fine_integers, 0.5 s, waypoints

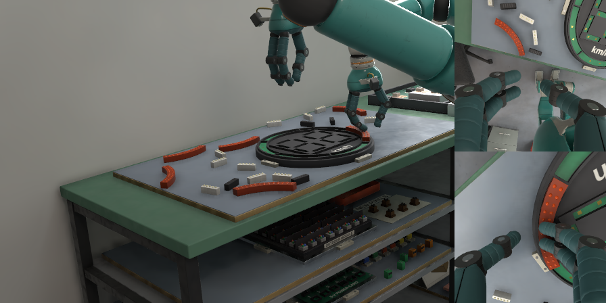R 457 -122 65, -5 -7 -100, 66 74 -9, 23, tips 0 -21 145, 12 19 146, -12 19 146. L 450 236 251, 0 0 -100, 0 -100 0, 24, tips 0 21 145, 12 -20 146, -12 -20 146. Base. Camera -251 1291 463, 62 -74 -27, -78 -62 -9
45713,-12198,6487,-11066,-29100,1314,2266,0,-2085,14511,1152,1904,14557,-1152,1877,14569,45008,23592,25144,31407,28,14,2369,0,2107,14508,1152,-1972,14643,-1151,-1972,14643,0,0,0

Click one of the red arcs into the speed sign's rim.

45638,-12295,4590,-11048,-29052,1403,2826,0,-2114,14520,1151,2393,14833,-1151,2467,14849,45048,23575,25112,31409,29,4,2337,0,2099,14512,1151,-1994,14644,-1151,-1994,14644,-4,-2,-1
